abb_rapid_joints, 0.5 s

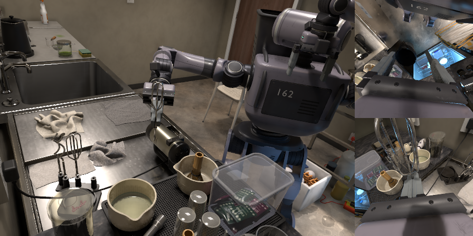R joints 59 97 -48 109 -87 37 6, 501 -463 217, 87 17 -46, 19 -98 -2, 4. L joints 152 0 -100 74 -27 99 -106, 277 -39 361, 0 0 -100, 0 100 0, 94. Torso joints 351. Camera 1123 -314 597, -86 -12 -49, -20 97 11
T_ROB_R: MoveAbsJ [58.7,96.8,-48.3,109.0,-87.1,36.6,5.5], vmax, fine, tool0;
T_ROB_R: g_MoveTo 4.2;
T_ROB_L: MoveAbsJ [152.4,-0.4,-100.0,74.3,-27.4,98.9,-105.8], vmax, fine, tool0;
T_ROB_L: g_MoveTo 94.0;
Set_torso [350.7];

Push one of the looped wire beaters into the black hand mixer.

T_ROB_R: MoveAbsJ [63.1,105.5,-51.7,128.1,-95.7,33.5,23.1], vmax, fine, tool0;
T_ROB_R: g_MoveTo 0.5;
T_ROB_L: MoveAbsJ [152.3,-0.4,-100.0,74.4,-27.4,98.8,-105.8], vmax, fine, tool0;
